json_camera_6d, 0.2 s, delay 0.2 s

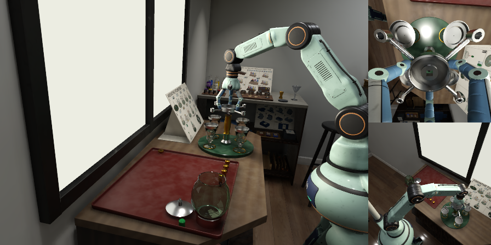R 234 -86 1385, -4 95 30, -72 -24 65, 84, tips 0 -50 146, 43 24 146, -44 25 147. Base. Camera 562, 4 -95 -31
{"arm": {"position": [0.234, -0.086, 1.385], "rotation": [-0.691, 0.190, -0.698, -0.722, -0.241, 0.649], "gripper": 0.084, "thumb": [0.000, -0.050, 0.146], "index": [0.043, 0.024, 0.146], "middle": [-0.044, 0.025, 0.147]}, "base": [0.000, 0.000, 0.000]}

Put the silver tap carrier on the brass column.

{"arm": {"position": [0.234, -0.077, 1.388], "rotation": [-0.690, 0.190, -0.698, -0.722, -0.241, 0.649], "gripper": 0.069, "thumb": [0.000, -0.026, 0.142], "index": [0.009, 0.006, 0.136], "middle": [-0.009, 0.006, 0.136]}, "base": [0.000, 0.000, 0.000]}
